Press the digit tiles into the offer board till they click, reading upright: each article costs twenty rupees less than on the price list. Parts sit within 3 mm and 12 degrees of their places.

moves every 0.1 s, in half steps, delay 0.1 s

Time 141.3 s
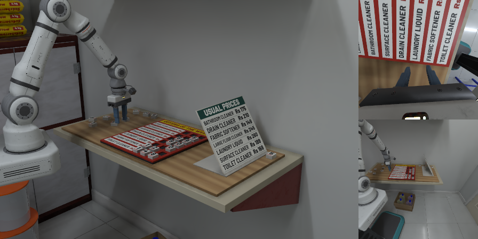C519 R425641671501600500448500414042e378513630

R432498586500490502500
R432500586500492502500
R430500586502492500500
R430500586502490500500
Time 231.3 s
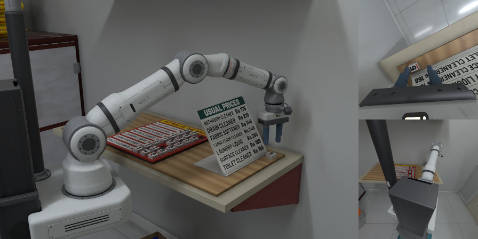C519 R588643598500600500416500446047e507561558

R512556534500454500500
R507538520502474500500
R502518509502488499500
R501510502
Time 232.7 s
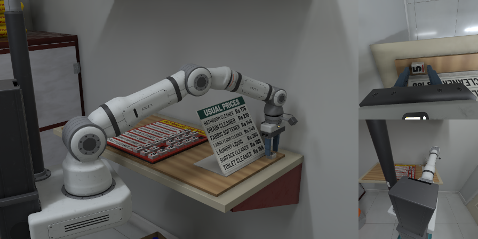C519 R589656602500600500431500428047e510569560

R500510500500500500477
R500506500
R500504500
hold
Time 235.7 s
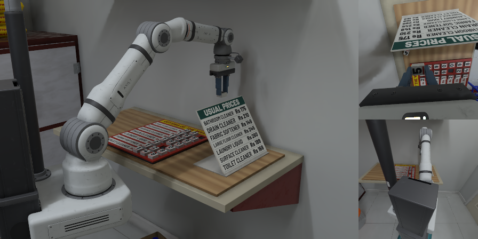C519 R540605638500600500430499429033e477535570

R464572530
R464576530
R464578530
R461580532
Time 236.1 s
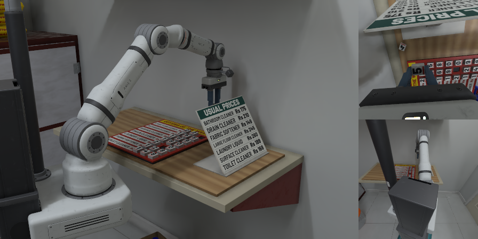C519 R532621644500600500430499429033e475538575

R462582530
R462586528
R467588527
R472578522
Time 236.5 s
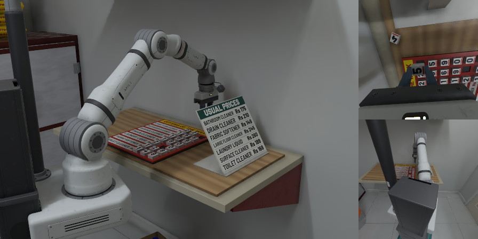C519 R525639650500600500430499429033e474543581

R480562514
R490540506
R497526503
R500514502
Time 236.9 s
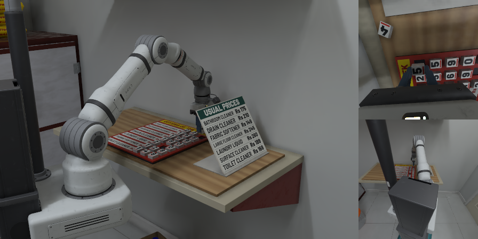C519 R522649652500600500430500429033e474547584

R500508500
hold
hold
hold
R497502495
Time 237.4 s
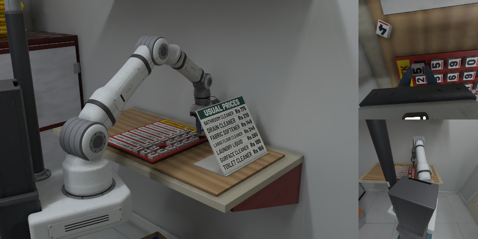C519 R522650652500600500430500429033e474548585

R494506490
R496514491
R499522496
R500530500
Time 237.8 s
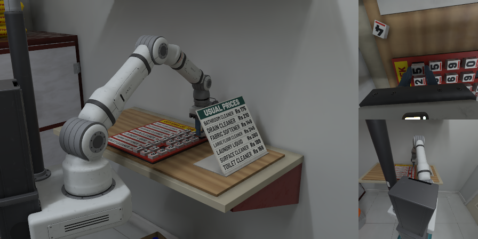C519 R521653651500600500430500429033e475548585

R500534500
R498534500
R500538500
R500520500
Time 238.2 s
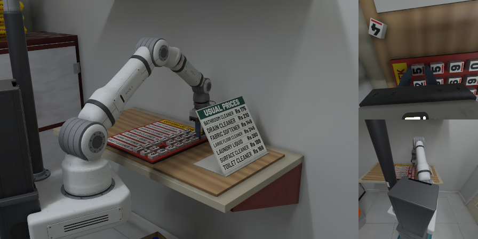C519 R521655651500600500430500429033e475550586

R498500500
R498496500
hold
hold
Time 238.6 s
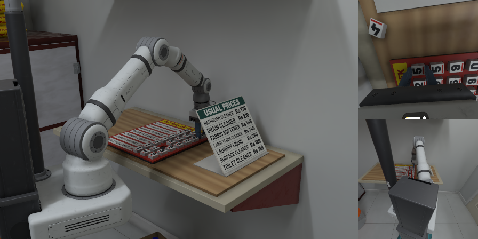C519 R521655651500600500430500429033e475549585

R498496500500500500510
R500498500500500500506
hold
hold
R500498498
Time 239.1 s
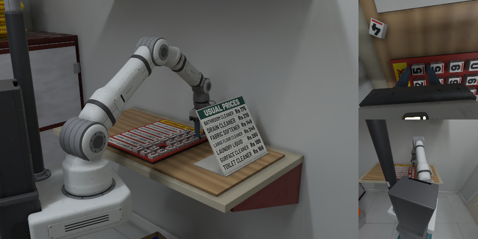C519 R521654651500600500430500429039e475549585

R499492498
R498476500
R502462500500496500524
R523460499500480500500
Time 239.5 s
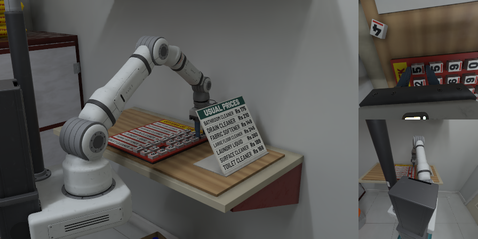C519 R521651651500600500430500429039e474547584

R546466499500458500500
R570478499500436500500
R583488498498422500500
R590498495498416500500
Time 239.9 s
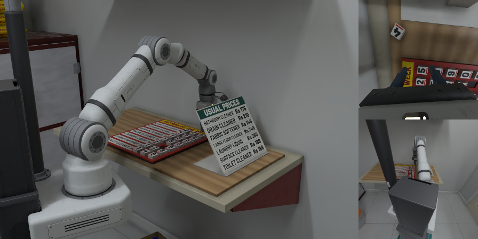C519 R532645650500600500458500409063e480551583

R592506496500416500500
R583518498500424500500
R568526498500434498500
R546530499500454498500
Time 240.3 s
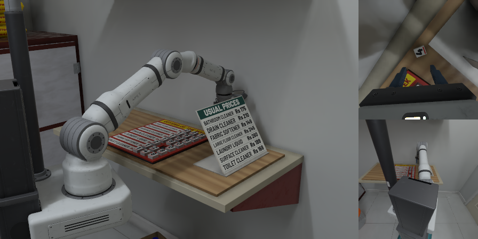C519 R549647650500600500513500401063e489565584

R527526498500472500500
R511518498500488500500
R504510501
hold
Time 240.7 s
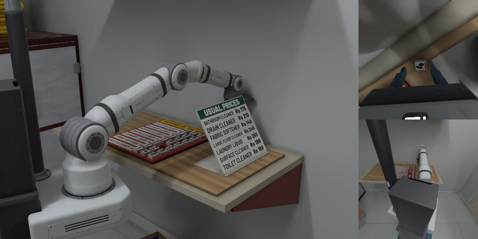C519 R555652649500600500531500405063e492570585

hold
R498518500
R498532500
R500530500
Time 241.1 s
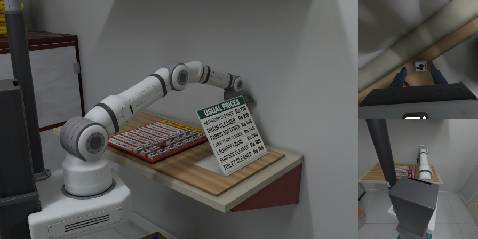C519 R554655649500600500531500405063e492572585

R502514500
R500504498
R499504498
hold
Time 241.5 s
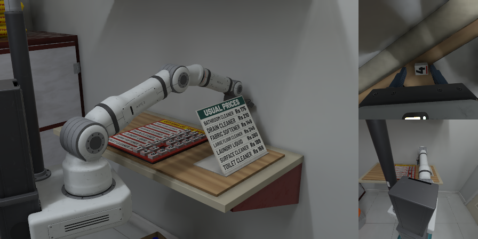C519 R555658649500600500530500405063e492573585

hold
R500498500500500500461
hold
hold
hold
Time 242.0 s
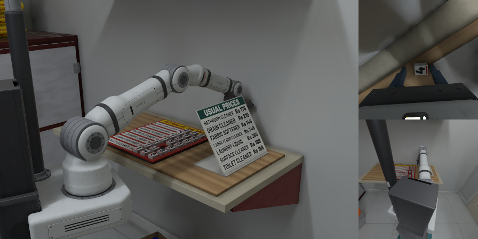C519 R555658649500600500530500405058e492573585

hold
hold
hold
hold
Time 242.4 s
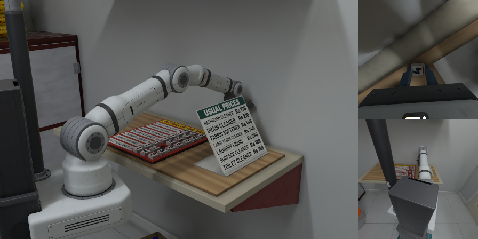C519 R555658649500600500530500405033e492573585

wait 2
R500478500
R496456499500502500500
R477442492500510500500
R452444484500518500500
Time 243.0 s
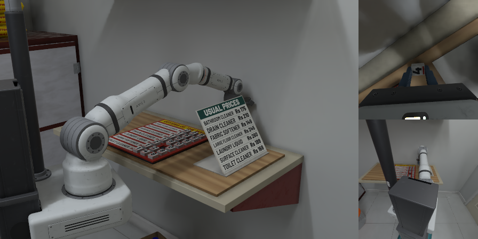C519 R554652649500600500529500404033e491567584

R428454476500528500500
R413464468500534500500
R407478467500538500500
R407484467500538502500
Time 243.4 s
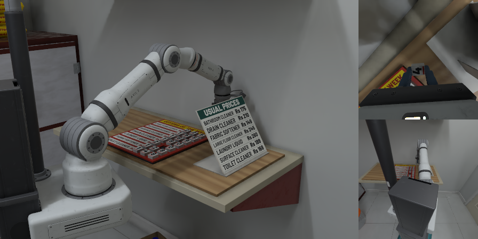C519 R539644644501600500509500400033e480547579

R407492467500538502500
R405494467500538502500
R405496467500538500500
R407498469500538500500
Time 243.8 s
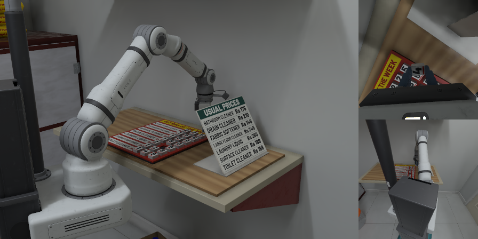C519 R520642637500600500481500402033e469533574

R407500469500538502500
R407502467500538502500
R405504467500538502500
R407508467500538500500
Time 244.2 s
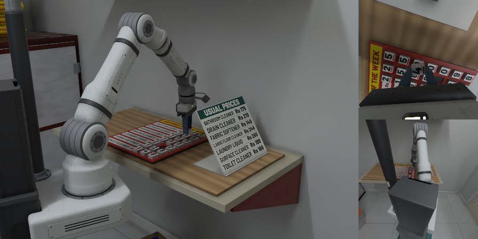C519 R500643631500600500455500410033e459525569

R413516470500536500500
R420524472500534502500
R437528478500526502500
R456528485500518502500
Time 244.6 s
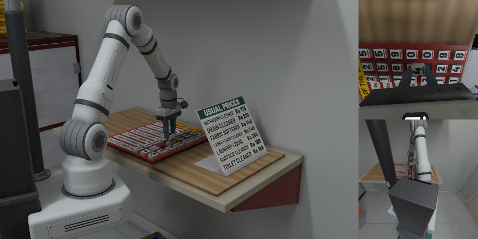C519 R483646625500600500434500424033e452521568

R479526493
R492522498500504500500
R500516500
R500508500
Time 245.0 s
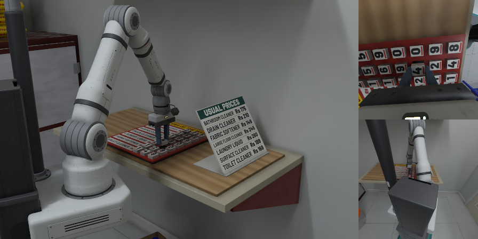C519 R479651624500600499430500429033e452522570

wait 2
R500500500
hold
R500502500
R500506500500498500500
